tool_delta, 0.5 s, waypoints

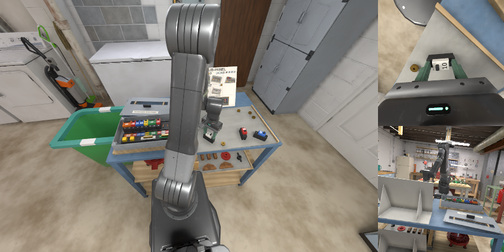R 126 606 483, 0 100 0, -75 0 66, 53. Camera 667, 0 74 67, 100 0 0

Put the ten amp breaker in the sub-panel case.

R500501497500500500447
